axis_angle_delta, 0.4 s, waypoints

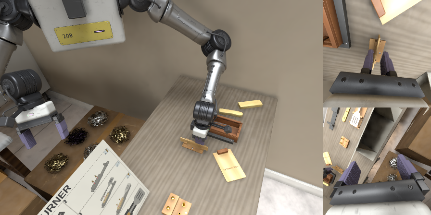R 471 -126 337, 48 12 -87, 3 -99 -12, 94. L 394 399 73, 0 0 -100, 79 -62 0, 22. Base. Camera 912 177 811, -71 8 -69, 18 98 -7

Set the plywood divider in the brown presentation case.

right position: 0.0 0.0 0.0
left position: -1.0 -1.3 -4.2; rotation: 0.35 -0.28 0.90 0.2
base: 0.0 0.0 0.0
